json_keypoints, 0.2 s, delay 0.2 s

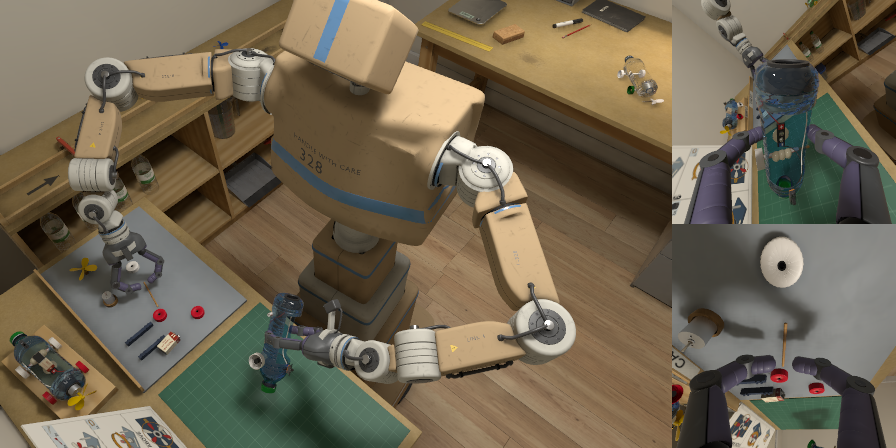R 450 -315 33, 14 37 -92, -94 34 0, 16, tips 0 -17 130, 0 16 130. L 407 76 162, 5 -88 -46, -75 27 -61, 45, tips 0 33 145, 0 -29 146. Base. Camera 710 410 1087, -50 -34 -79, -56 83 0
{"right": {"points": [433.8, -359.0, 143.0, 467.2, -320.9, 32.8, 433.1, -308.5, 32.7], "thumb": [0.0, -16.7, 129.7], "index": [0.0, 16.2, 130.5]}, "left": {"points": [400.8, 182.0, 217.5, 383.2, 84.6, 142.4, 431.4, 67.1, 181.5], "thumb": [0.0, 32.5, 145.3], "index": [0.0, -28.6, 146.0]}, "base": [0.0, 0.0, 0.000]}

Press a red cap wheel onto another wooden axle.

{"right": {"points": [437.2, -349.3, 118.3, 470.1, -311.8, 7.7, 435.9, -299.1, 7.9], "thumb": [0.0, -16.9, 129.8], "index": [0.0, 15.7, 130.3]}, "left": {"points": [400.7, 181.8, 217.7, 388.5, 82.4, 147.0, 425.8, 68.9, 177.3], "thumb": [0.0, 17.3, 141.3], "index": [0.0, -5.4, 138.9]}, "base": [0.1, 0.1, 0.000]}
